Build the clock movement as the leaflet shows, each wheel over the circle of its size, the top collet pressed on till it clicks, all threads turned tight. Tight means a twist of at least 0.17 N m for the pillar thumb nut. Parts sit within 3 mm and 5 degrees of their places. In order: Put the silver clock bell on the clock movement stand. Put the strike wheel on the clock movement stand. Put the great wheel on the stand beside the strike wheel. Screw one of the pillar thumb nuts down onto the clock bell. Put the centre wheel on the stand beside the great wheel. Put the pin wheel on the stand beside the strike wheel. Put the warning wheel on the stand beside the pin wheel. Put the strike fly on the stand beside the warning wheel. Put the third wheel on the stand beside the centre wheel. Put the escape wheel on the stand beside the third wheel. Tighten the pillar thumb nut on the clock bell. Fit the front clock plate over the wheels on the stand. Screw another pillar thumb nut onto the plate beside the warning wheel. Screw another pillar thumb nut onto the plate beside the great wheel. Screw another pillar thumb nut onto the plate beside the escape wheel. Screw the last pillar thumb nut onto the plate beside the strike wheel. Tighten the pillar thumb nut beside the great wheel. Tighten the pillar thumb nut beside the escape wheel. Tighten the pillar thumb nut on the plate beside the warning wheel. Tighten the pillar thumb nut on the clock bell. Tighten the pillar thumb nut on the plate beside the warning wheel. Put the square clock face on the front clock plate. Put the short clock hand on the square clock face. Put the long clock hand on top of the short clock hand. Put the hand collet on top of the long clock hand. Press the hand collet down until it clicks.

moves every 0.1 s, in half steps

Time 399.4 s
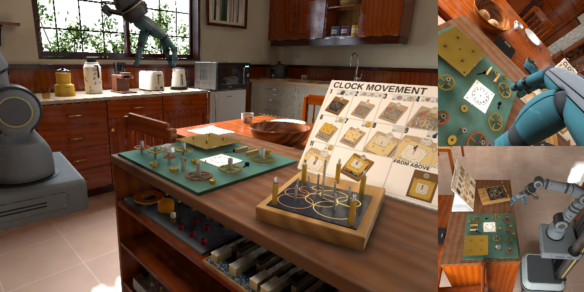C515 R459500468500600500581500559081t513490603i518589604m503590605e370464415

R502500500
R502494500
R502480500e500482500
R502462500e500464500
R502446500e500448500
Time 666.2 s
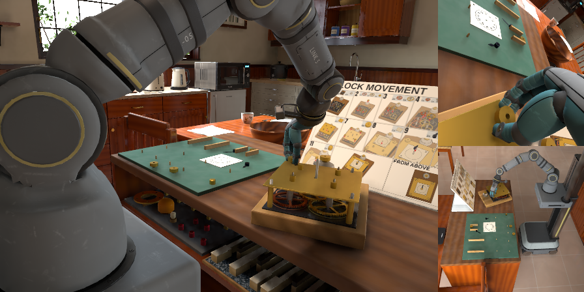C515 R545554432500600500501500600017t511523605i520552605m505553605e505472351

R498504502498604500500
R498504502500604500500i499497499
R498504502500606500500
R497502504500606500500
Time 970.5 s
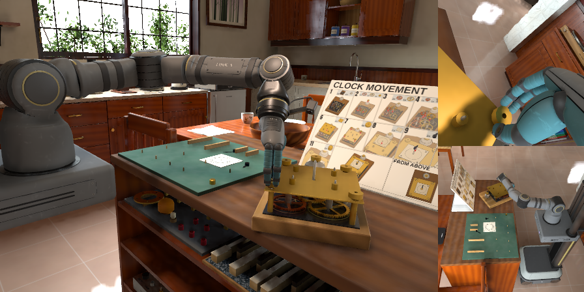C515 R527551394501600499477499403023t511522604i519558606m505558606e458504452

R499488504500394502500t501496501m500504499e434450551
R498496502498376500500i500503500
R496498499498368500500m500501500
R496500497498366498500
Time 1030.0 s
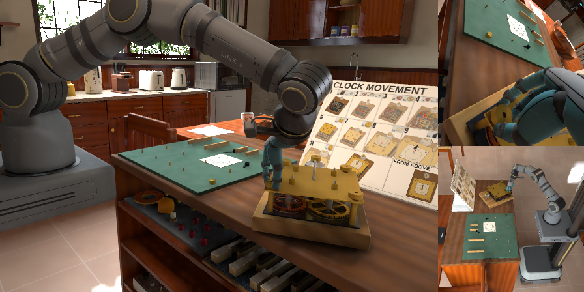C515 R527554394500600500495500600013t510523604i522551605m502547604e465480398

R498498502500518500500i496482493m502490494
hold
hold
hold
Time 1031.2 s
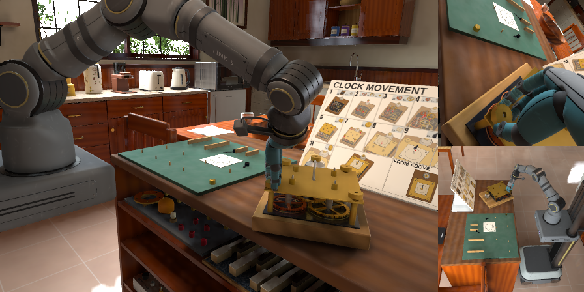C515 R527554394500600500512500599014t511523604i519552606m503547604e463477400

R498498502500526500500
R498500502500526500500
R497498504500526500500
R497498504500526500500t508530486i498480491m502491495
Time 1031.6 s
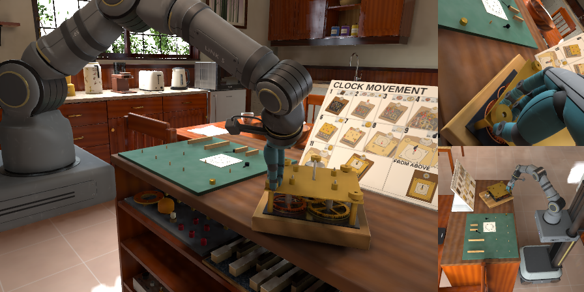C515 R527554394500600500524500597014t511523604i519552606m503547604e461474401

R497498504500526502500
R497500504500524502500
R494498503500520502500i491481491
R495498503500514500500t510529487i490481491m499488495
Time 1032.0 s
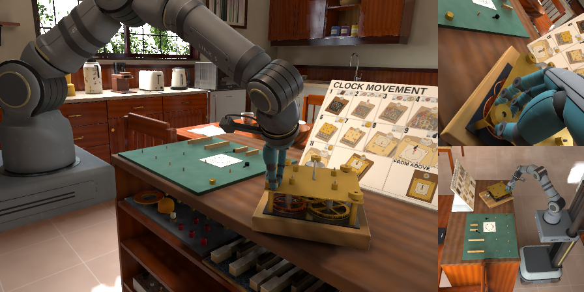C515 R527554394500600500538500592014t510524603i522551605m506549604e459471402

hold
Rt511529487i498481492m499489495
hold
hold
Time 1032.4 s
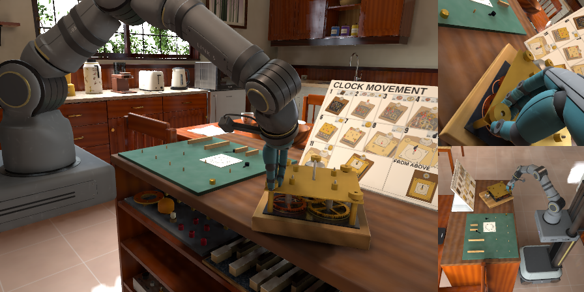C515 R528554394500600500541500591014t515523604i519552606m505547604e459471402

Rt506530486m499492496
R498498502500500500500
hold
hold
Rt505530487i498479491
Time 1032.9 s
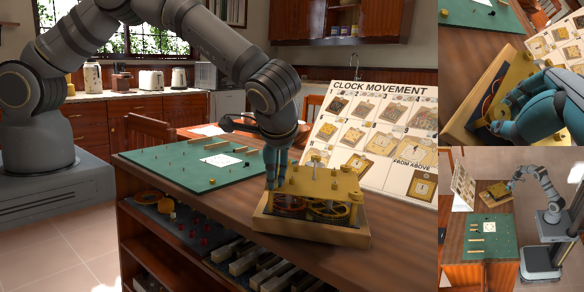C515 R528554394500600500541500591014t515523604i519553606m504546604e459471402

R500498502
hold
Rt504529487m501493497
hold
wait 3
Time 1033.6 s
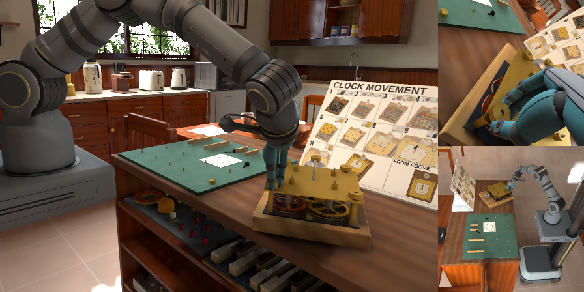C515 R528554394500600500541500591014t515523604i519553606m506547604e459471402

Rt502529487
Rt502524491i498483493m499495497
Rt501510498i500493498m500498499
Rt500499500i500501500m500501500
Ri500501500
Rt500499500i499502500m500502500
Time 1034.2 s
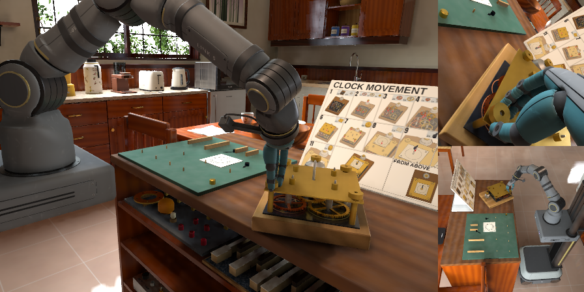C515 R528554394500600500541500591018t514521604i519555606m506548605e459471402

Rt501498500i499502500m500502500
R500500500t500496500i500505500m500507500
R500500500t499493500i501506500m500514500
Rt498496500m500514500
Rt498499500m500507500
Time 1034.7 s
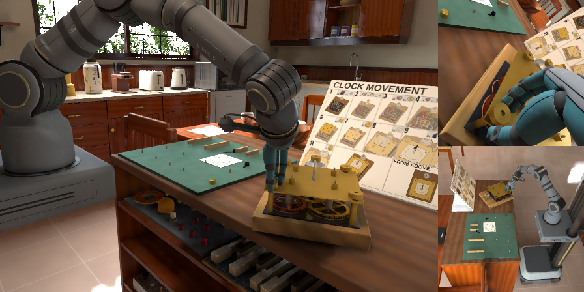C515 R528554394500600500541500591032t514516604i519560606m506560605e459471402

Rt499502500i501501499
hold
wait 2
R495500505500490500500
R491500509500480500500
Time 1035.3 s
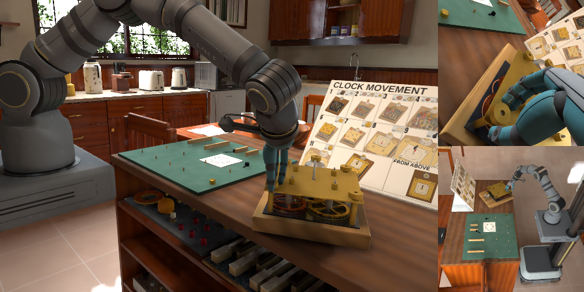C515 R528554394500600500540500592032t513517604i520561605m506562605e459471402

R488500511500472500500
R491500509498472500500
R495500507498480500500
R497500504500488500500
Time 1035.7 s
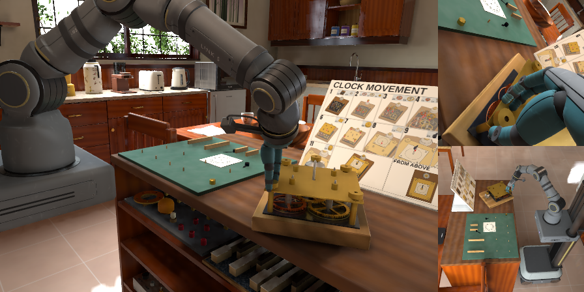C515 R526554395500600500527500596032t513517604i520561605m506562605e460472401

hold
hold
hold
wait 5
R505498497t500502500i500499500m500499500
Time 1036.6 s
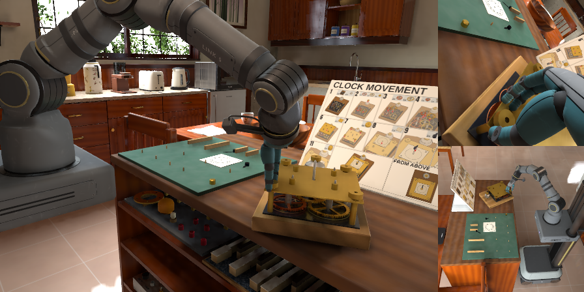C515 R526554395500600500524500597032t513517604i520561605m506562605e460473401

R509498493t500505500i500496500m500496500
hold
Ri500496500m500496500
Rt499498500i500496500m500496500
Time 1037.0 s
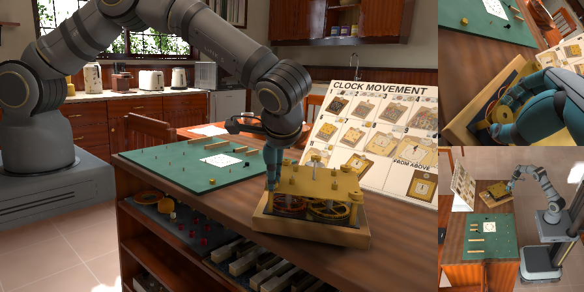C515 R527554394500600500524500597025t514521604i520558605m506558605e461474400

Ri500496500m500496500
Ri500496500m500496500
Ri500496500m500496500
Ri500496500m500496500
Ri500501500m500496500
Rt500504500i500499500m499500500
Rt501514497i499494498m499496498
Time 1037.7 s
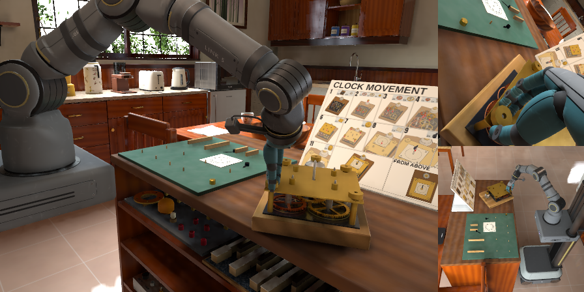C515 R527554394500600500524500597021t513519604i520553605m505552605e461474401

Rt501512497i499495498m500497498
Rt500504499i499501499m500502499
Rt500497500i500508500m500509500
Rt500495501i500509501m500510501
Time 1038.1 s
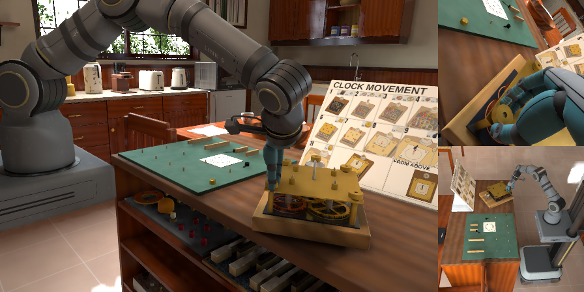C515 R527554394500600500524500597024t513520604i520557605m505556604e461474400

Rt500494501i500509501m500509501
Rt500496500i500504500
Rm500502500
hold
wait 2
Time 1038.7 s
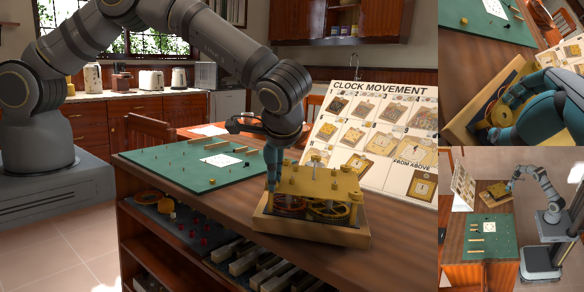C515 R527554394500600500524500597035t513516604i520563605m505563605e461474400

R500482500
R500466500
R500450500
R500448502
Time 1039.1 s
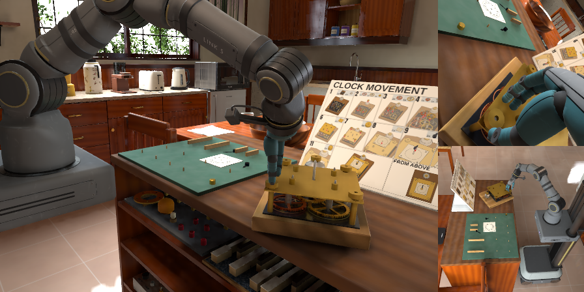C515 R527549394500600500524500597035t513516604i520563605m505563605e460472401

R500462502
hold
hold
hold
hold
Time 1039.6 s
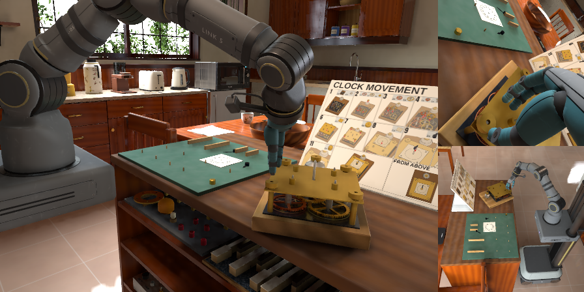C515 R527546394500600500524500597035t513516604i520563605m505563605e459470401

Rt500498500i500503500m500502500
Rt500492500i500508500m500508500
Rt500487500i500513500m500513500
Rt500483500i500517500m500517500
Rt500481499i500515500m500518500
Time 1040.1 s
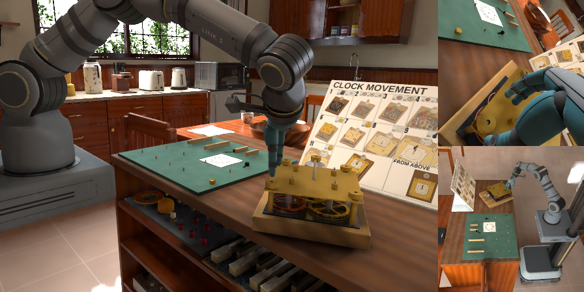C515 R527546394500600500524500597058t513504604i520575606m505575606e459470401

Rt500485499i500514499m500515500
hold
hold
hold
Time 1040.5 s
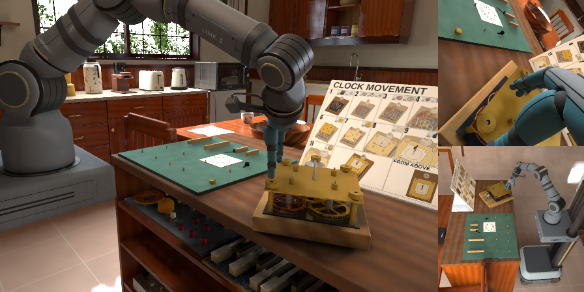C515 R527546394500600500524500597081t513490603i520589604m505590606e459471401

R502498500500490500500t500506501i500498501m500497500
R502498500500480500500t500512501i500492501m500492500
R500500500500462500500t500515501i500488501m500488500
R500504500500452500500t500512500i500488500m500489500
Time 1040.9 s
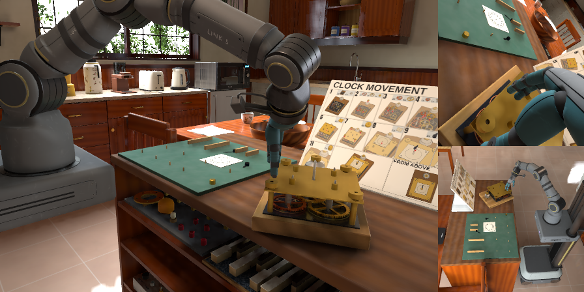C515 R527545394500600500516500599070t513500605i520581606m505583606e460472400

R500506500498452500500t500511500i500490500m500489500
R500508502500458500500t500513500i500489500m500488500
Rt500507500i500488500m500488500
R500504502500486500500t500506500i500490500m500489500
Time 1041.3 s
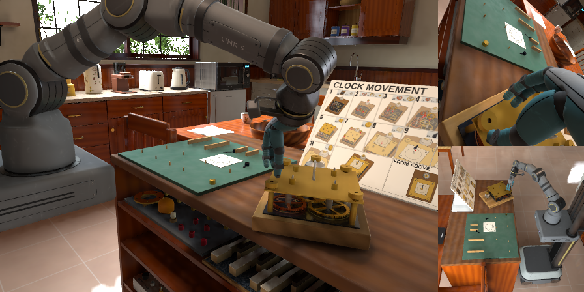C515 R527547394500600500491500600040t513514605i520566606m505567606e464478399

Rt500504500i500495500m500494500
Rt500502499m500498499
Rt501513498i499493499m500494498
Rt500501500i500498500m500498500
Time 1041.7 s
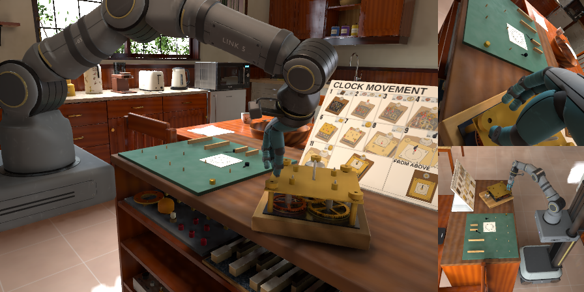C515 R527547394500600500490500599032t513518604i520562605m505562605e464478399

Rt500509499i499494499m500494499
Rt499495501i500503500m500502501
hold
hold
R500510500t500497500
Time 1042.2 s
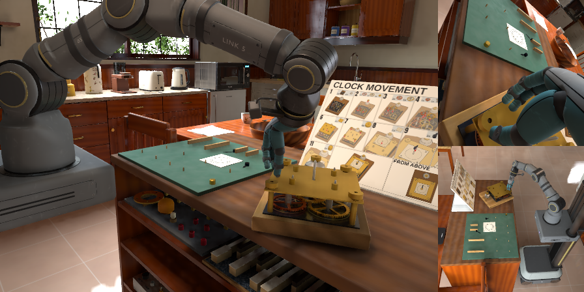C515 R527547394500600500490500599031t512518605i520561605m505561605e464478399

R498522500
R498530500
R500532500
R500530500
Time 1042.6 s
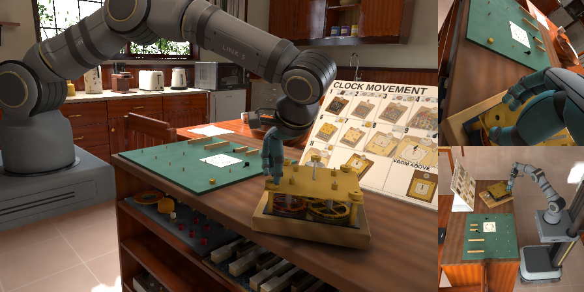C515 R527551394500600500490500599032t512517604i520562605m505561605e465480398

R500528502
hold
hold
hold
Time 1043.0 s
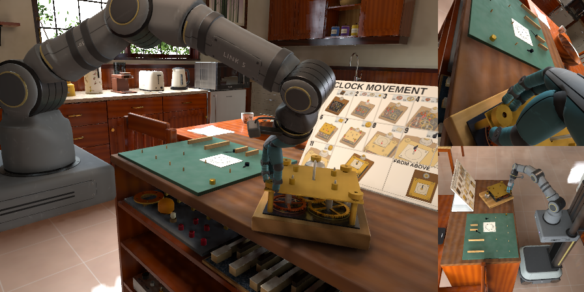C515 R527554394500600500490500599032t512517604i520562605m505561605e465481398

hold
R500500500
hold
R500500500500496500500
R500500502500488500500
R500500502500480500500
R502500502500474500500
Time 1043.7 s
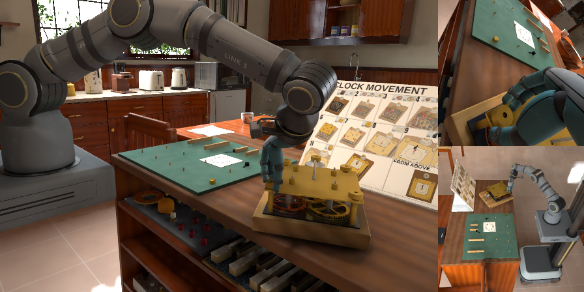C515 R527554394500600500485500599032t512517604i520562605m505561605e466482398

R500500502500478502500
hold
R500500500500494500500
hold
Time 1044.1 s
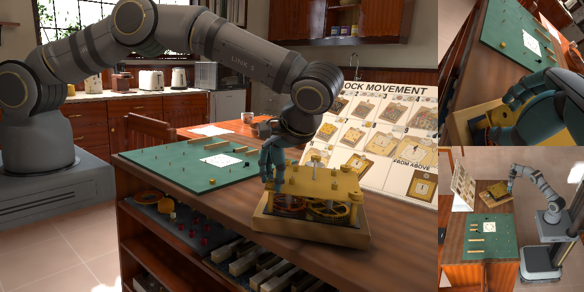C515 R527554394500600500476500597032t512517604i520562605m505561605e467485398

hold
hold
Rt500503500i500498500m500497500
Rt500505500i500496500m500495500
Ri500496500m500495500
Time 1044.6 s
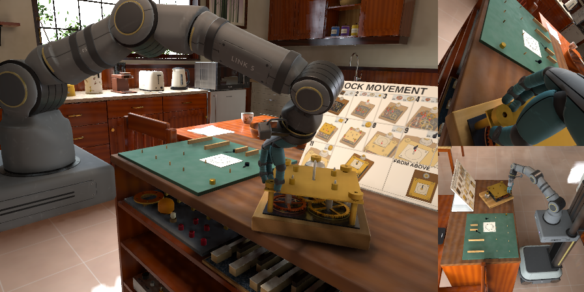C515 R527554394500600500475500597029t512519604i520560605m505559605e467485398

Rt500504500i500496500m500495500
Rt500504500i500496500m500495500
Rt500499500i500496500m500495500
Ri500496500m500495500
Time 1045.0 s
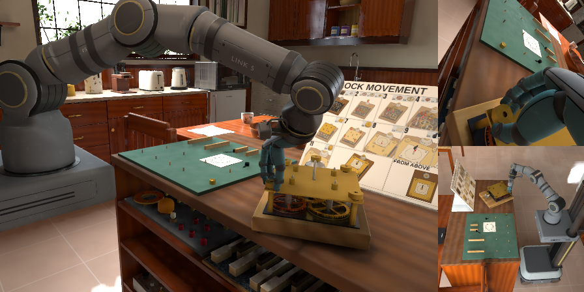C515 R527554394500600500475500597020t512522605i520555605m505553605e467485398

Ri500495500m500495500
Ri501500500m500495500
Rt501513497i499495498m500495497
Rt503525492i498490496m499490494
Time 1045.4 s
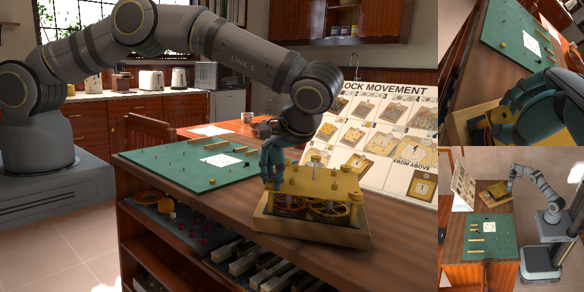C515 R527554394500600500475500597017t512522604i520553605m505550605e467485398

Rt504533486i498485494m499486491
Rt503526490i498487495m499488494
Rt503526490i498486495m500488494
Rt503528489i497485495m499487494
Rt504529488
Rt504531486i498484494m499486493
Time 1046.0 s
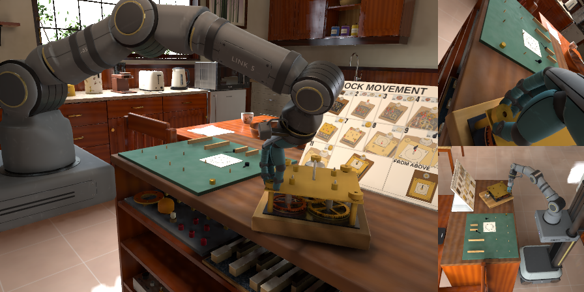C515 R527554394500600500476500597015t512524604i519553605m504549604e467485398

hold
hold
R500500502500504500500
R498500502500510500500
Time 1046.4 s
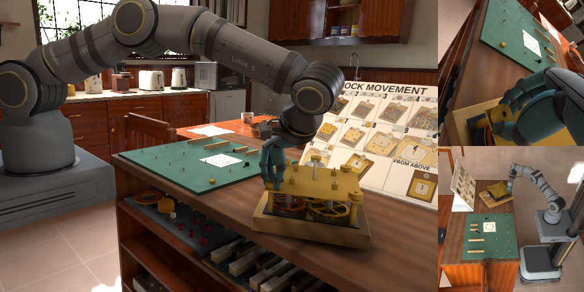C515 R527554394500600500476500597015t512524604i521552605m506549605e467485398

R498498500500516500500
R498498500500522500500
R498500500500526500500
R500500502500526500500
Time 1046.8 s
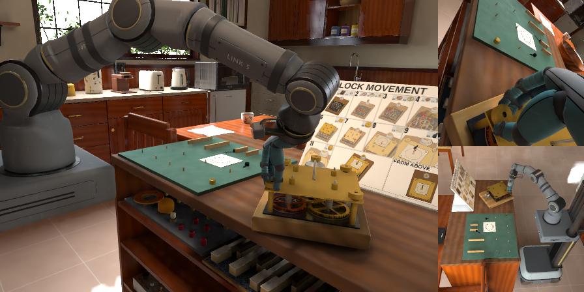C515 R527554394500600500486500599014t510524604i521552605m506550605e466482398

R500498502500526500500
R500498502500526502500t508530486m498485492e490482511
R500498502500526500500
R500500502500526500500
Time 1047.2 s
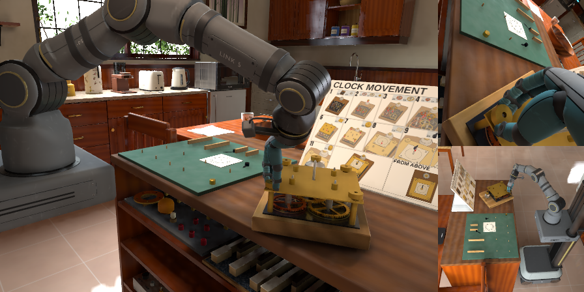C515 R527554394500600500500500600014t510524604i521551605m508550605e464479399

R498498500500524500500
R498498500500520500500t509531486
R498498500500514500500
hold
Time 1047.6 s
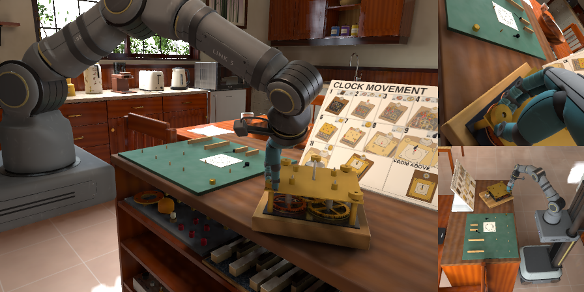C515 R527554394500600500512500599015t510524604i521551605m508550605e463477399

hold
Rt510532486m496484492
hold
hold
